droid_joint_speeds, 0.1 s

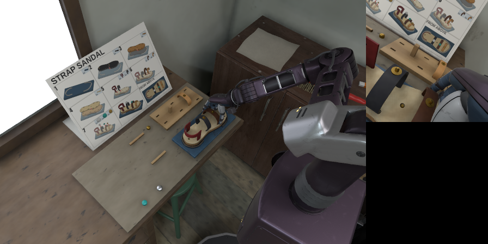R joints 73 90 -111 115 32 -24 76, 389 -356 61, 4 22 -98, 99 -17 0, 48, tips 14 -2 105, 14 79 107, 5 38 53, -9 36 47, -18 35 42. Torso joints 732. Base. Camera 137 290 960, 30 -50 -81, -84 -54 3

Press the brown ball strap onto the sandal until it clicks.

[0.01, 0.02, 0.01, 0.05, -0.01, -0.03, 0.00, 0.59, -0.011, -0.270, 0.055, -0.019, 0.245, 0.042, 0.000, 0.000, 0.000, 0.000, 0.000, 0.000, 0.000, 0.000, 0.000, 0.001, 0.000, 0.000, 0.00]
